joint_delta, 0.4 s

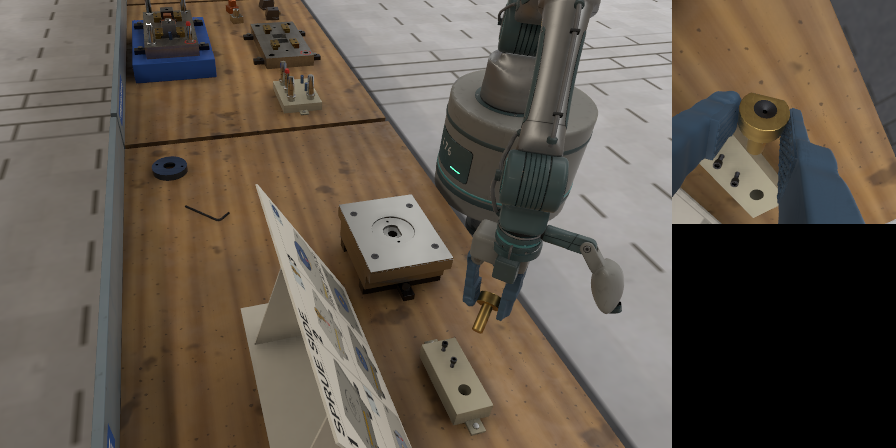R joints -56 47 90 4 44 13, 358 513 937, -5 2 -100, -64 77 5, 37. Torso joints 263. Base. Camera 818 982 1584, -27 -73 -63, -95 31 4

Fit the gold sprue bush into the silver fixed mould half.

R496566357471684327491 B500500500
